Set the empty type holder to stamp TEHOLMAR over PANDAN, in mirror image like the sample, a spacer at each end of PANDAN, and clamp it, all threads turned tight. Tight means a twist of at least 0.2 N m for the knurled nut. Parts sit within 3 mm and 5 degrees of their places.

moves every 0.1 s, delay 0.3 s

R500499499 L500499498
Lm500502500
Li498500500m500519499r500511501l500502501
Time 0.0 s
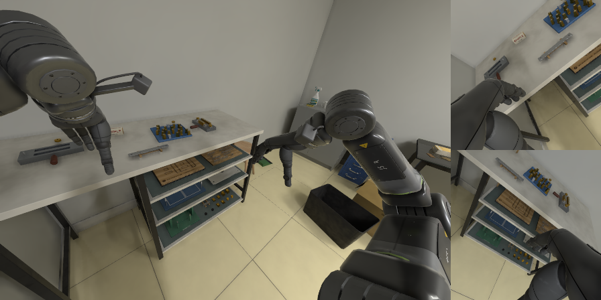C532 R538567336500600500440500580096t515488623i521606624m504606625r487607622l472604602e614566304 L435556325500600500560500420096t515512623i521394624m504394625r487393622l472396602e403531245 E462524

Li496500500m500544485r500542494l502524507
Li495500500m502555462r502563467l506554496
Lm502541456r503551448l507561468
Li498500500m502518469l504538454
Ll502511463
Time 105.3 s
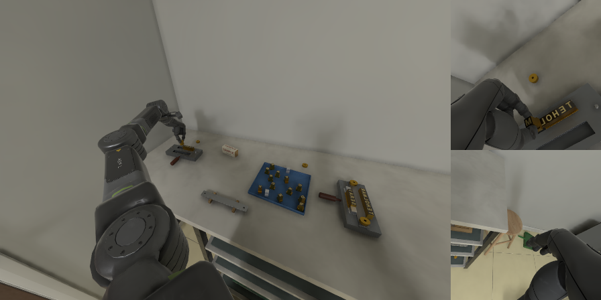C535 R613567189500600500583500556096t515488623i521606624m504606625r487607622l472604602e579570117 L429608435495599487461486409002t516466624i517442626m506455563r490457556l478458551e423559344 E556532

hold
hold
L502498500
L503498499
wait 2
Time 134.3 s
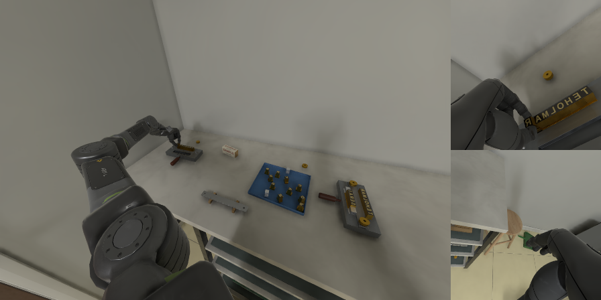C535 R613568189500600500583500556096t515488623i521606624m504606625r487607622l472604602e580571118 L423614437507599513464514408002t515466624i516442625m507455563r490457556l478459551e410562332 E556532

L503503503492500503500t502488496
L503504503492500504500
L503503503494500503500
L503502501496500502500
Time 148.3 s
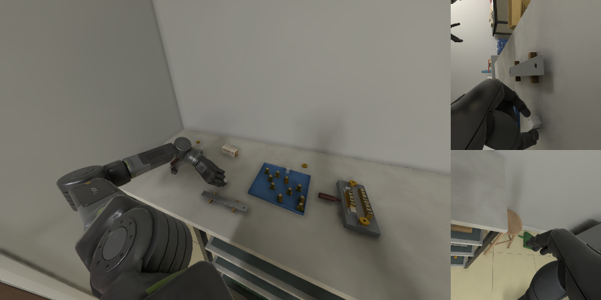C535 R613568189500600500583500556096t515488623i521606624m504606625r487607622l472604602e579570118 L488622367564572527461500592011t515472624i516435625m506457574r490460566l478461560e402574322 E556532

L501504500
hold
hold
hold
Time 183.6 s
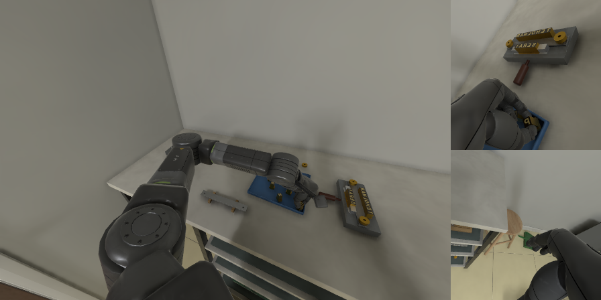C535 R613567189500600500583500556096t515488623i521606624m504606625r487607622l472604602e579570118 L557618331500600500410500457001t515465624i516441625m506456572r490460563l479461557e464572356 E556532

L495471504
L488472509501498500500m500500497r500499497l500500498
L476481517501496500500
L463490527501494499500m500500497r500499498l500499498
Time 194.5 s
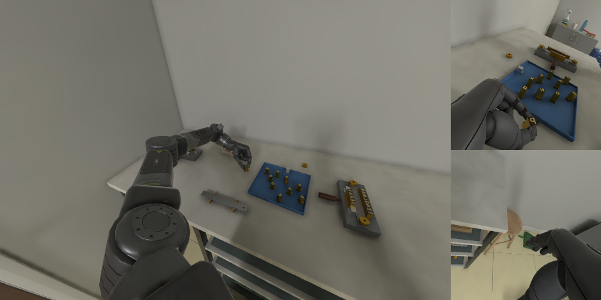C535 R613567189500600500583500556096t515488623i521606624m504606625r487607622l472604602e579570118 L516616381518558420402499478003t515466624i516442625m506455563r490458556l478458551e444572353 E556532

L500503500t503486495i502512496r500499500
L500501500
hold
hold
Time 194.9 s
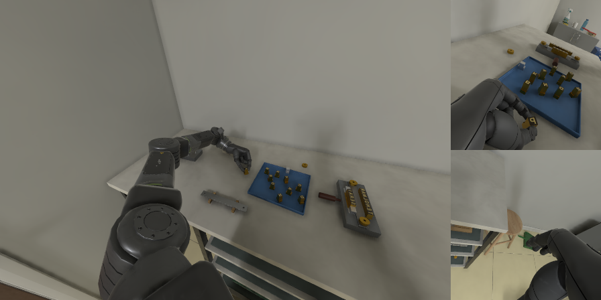C535 R613567189500600500583500556096t515488623i521606624m504606625r487607622l472604602e579570118 L516620381518558420402499478003t515466624i516442625m506455563r490458556l478458551e445573353 E556532

hold
hold
hold
L500498499
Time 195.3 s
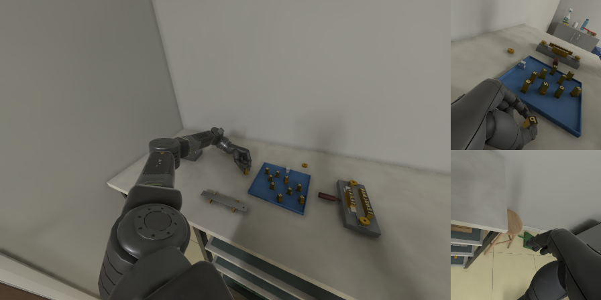C535 R613567189500600500583500556096t515488623i521606624m504606625r487607622l472604602e579570118 L516620381518558420402499478002t516465624i516441626m506455563r490457556l478458551e445573353 E556532

hold
hold
Lt502488496i502514495
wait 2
L501500499
L501502499
L500503499
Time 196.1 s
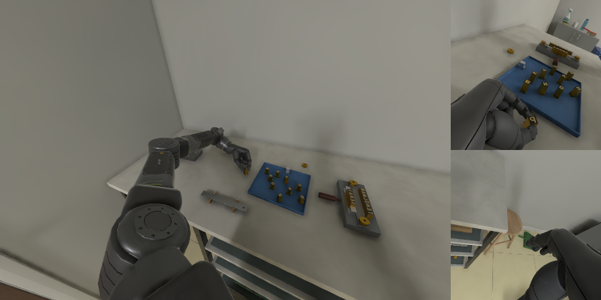C535 R613567189500600500583500556096t515488623i521606624m504606625r487607622l472604602e579570118 L515619381518558420402499478002t516465624i517442626m506455563r490457556l478458551e444573353 E556532

L500504500e501507499
L500504500e501508499
L500504500e501507499
hold
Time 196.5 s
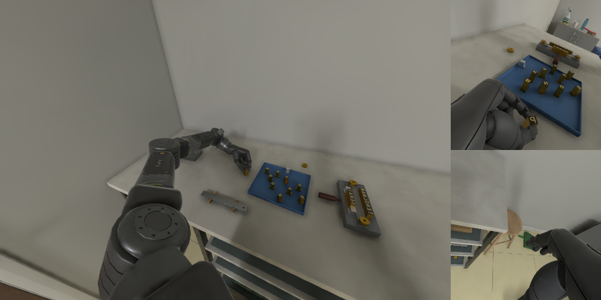C535 R613567189500600500583500556096t515488623i521606624m504606625r487607622l472604602e579570118 L516621380518558420402499478002t516465624i517442626m506455563r490457556l478458551e445574352 E556532

L500499500
L501499500
hold
hold
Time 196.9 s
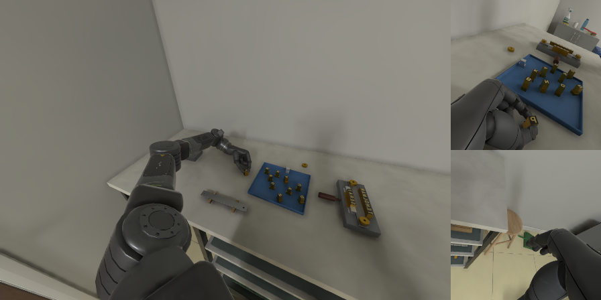C535 R613567189500600500583500556096t515488623i521606624m504606625r487607622l472604602e579570118 L515621381518558420402500478002t517465624i517442626m506455563r490457556l478458551e445576352 E556532

hold
hold
Lt501489497i501513496
Lt500495498i500506498
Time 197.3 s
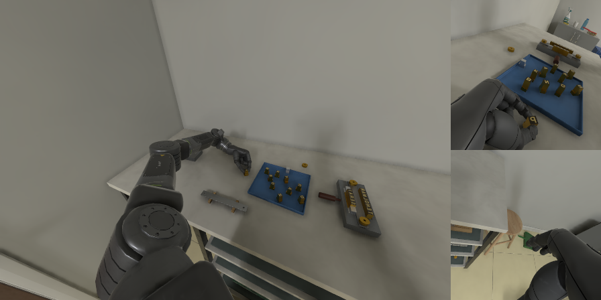C535 R613567189500600500583500556096t515488623i521606624m504606625r487607622l472604602e579570118 L516621381518558420402499478002t517465624i517442626m506455563r490457556l478458551e445575352 E556532

Lt500500499i500499500
Lt500501500
Lt500501500i500498500
L500499499t500502500i500498500
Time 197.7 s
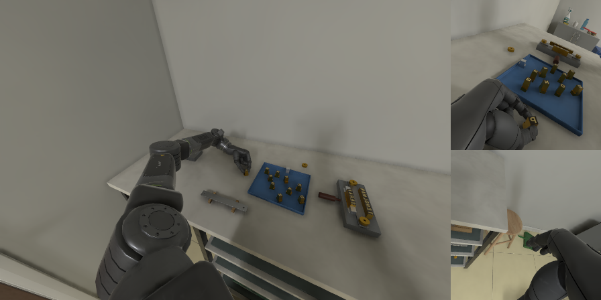C535 R613567189500600500583500556096t515488623i521606624m504606625r487607622l472604602e579570118 L516621381518558420402499478004t516467624i516441626m506455563r490457556l478458551e445575352 E556532

Lt501503500i500496500
Lt499505500i499494500m500501505r500502503l501502504
Lt499503501m500501504r500503504l500501503
Lm500501508r500502506l501502506
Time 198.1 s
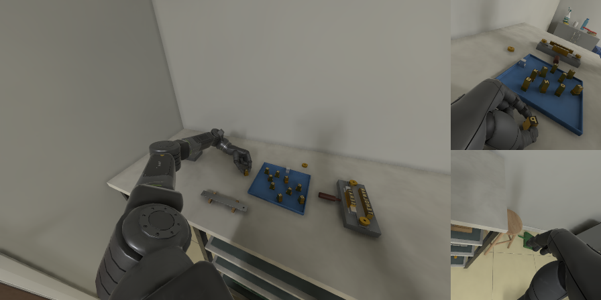C535 R613567189500600500583500556096t515488623i521606624m504606625r487607622l472604602e579570118 L515621380518558420402499478007t516469624i517438626m506455563r490457556l478458551e444575352 E556532

Lm500500505
Lt499500500l500500503
Lm500500502r500500502l500500502
Lm500500502r500500502
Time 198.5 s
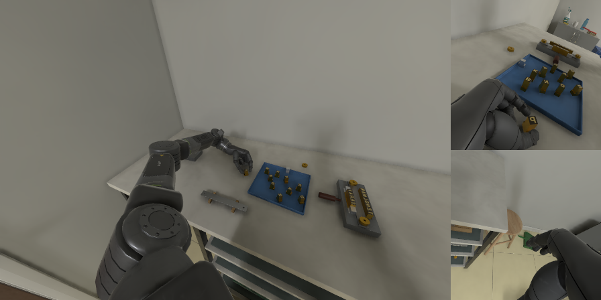C535 R613567189500600500583500556096t515488623i521606624m504606625r487607622l472604602e579570118 L515621380518558420402499478013t515472625i516433626m506456571r490460563l478461557e444575352 E556532

Lm500500502r500500502l501501502
Lm500500502r500500502
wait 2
L501494500t500498499i499502499
L501489500t500494498i500507498m500500499r500500499l500500499
L500480500501500500500t500499500i500502500m500500501r500500501l500499500
L500475499504500501500t500497500i500503500m499500500r500500499
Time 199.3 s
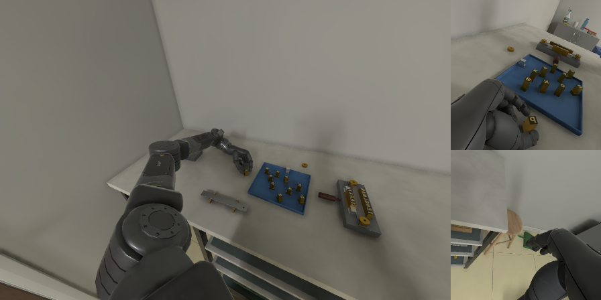C535 R613567189500600500583500556096t515488623i521606624m504606625r487607622l472604602e579570118 L515621380518558420402499478012t515472625i516433626m507457574r490460566l479461559e444575352 E556532

L500476499509500502500t501493498i501506498m500500498r500500498l501499498
L501482498514500503500t500501500i499499500m500500501r500500501l501500500
L501489497518500504500m500500501r500500501
L501494497521500505500i499495502
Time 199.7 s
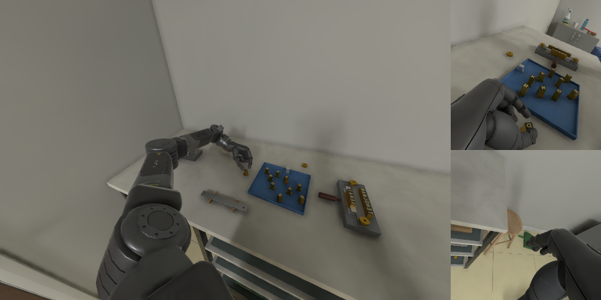C535 R613567189500600500583500556096t515488623i521606624m504606625r487607622l472604602e579570118 L515614380517561422402499478007t515469624i515437625m506457574r490460565l478460559e440571352 E556532

L501496497523500505500
L501497496524500505500t500501501
L502497496524500505500
L502497496523500505500
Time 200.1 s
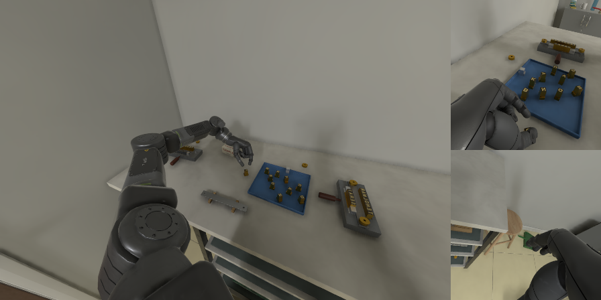C535 R613567189500600500583500556096t515488623i521606624m504606625r487607622l472604602e579570118 L516611380513579440402500478009t515470624i515436626m506457574r490460566l479461559e433565349 E556532

L502498496523500505500
L501499496523500505500
L501499496521500505500
L501499497518500505500
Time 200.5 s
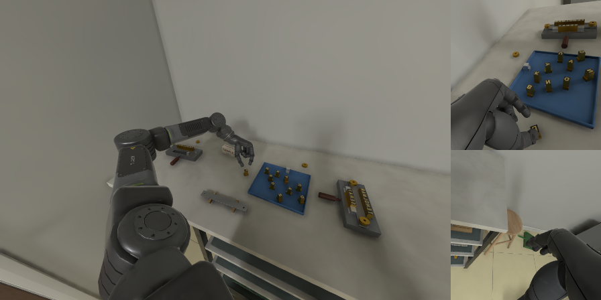C535 R613567189500600500583500556096t515488623i521606624m504606625r487607622l472604602e579570118 L516610380507595469402500478010t515471625i515435626m506457574r490460566l479461559e426560346 E556532

L501499498512500503500
L501499499507500502500
hold
L501500500501500500500
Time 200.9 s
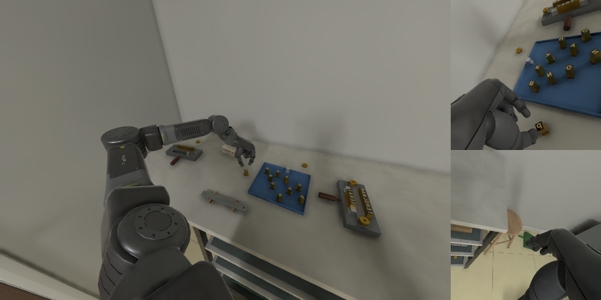C535 R613567189500600500583500556096t515488623i521606624m504606625r487607622l472604602e579570118 L516610380501600496402500478010t515470625i515435626m506457574r490460566l479461559e423557344 E556532

hold
hold
hold
hold
